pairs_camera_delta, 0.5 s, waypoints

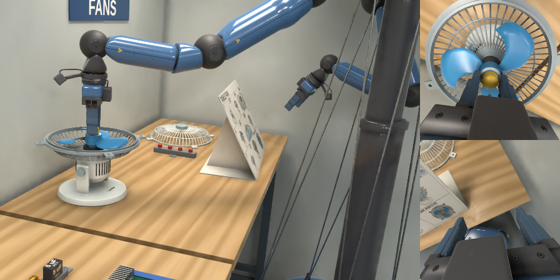R 345 -145 1903, -55 68 49, 51 -19 84, 94. L -317 -33 1252, -8 96 27, 10 28 -95, 37. Base. Camera 1376, 8 -96 -27

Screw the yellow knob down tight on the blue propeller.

R: position x=+0 y=+0 z=+0 | L: position x=+0 y=+0 z=+0 rotation rx=+0.0 ry=-1.3 rz=-0.4 grip=-22 | base forward=+0 left=+0 turn_left=+0.0
